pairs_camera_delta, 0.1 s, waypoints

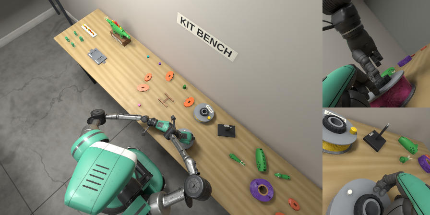R 157 205 1158, 1 36 93, 100 3 -2, 66, tips 15 6 124, 23 87 125, 6 88 125, -10 40 65, -21 39 57. L 82 187 1197, 71 51 49, -59 4 81, 11, tips 15 -28 124, 15 -65 126, 6 -44 74, -10 -40 66, -22 -39 59. Base. Camera 1228, -1 -36 -93

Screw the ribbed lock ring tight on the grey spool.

R: position x=+1 y=+0 z=+1 rotation rx=-0.2 ry=-13.6 rz=-34.4 grip=+1 thumb thumb_x=+0 thumb_y=+0 thumb_z=+0 index index_x=+1 index_y=+0 index_z=+0 middle middle_x=+0 middle_y=+1 middle_z=+0 ring ring_x=+0 ring_y=+0 ring_z=+1 little little_x=+0 little_y=+0 little_z=+2 | L: position x=+0 y=+3 z=+13 rotation rx=+0.4 ry=-2.2 rz=+0.5 grip=-11 thumb thumb_x=+0 thumb_y=+0 thumb_z=+0 index index_x=+4 index_y=+25 index_z=-10 middle middle_x=+0 middle_y=+0 middle_z=+0 ring ring_x=+0 ring_y=+0 ring_z=+0 little little_x=+0 little_y=+0 little_z=+0 | base forward=+0 left=+0 turn_left=+0.0
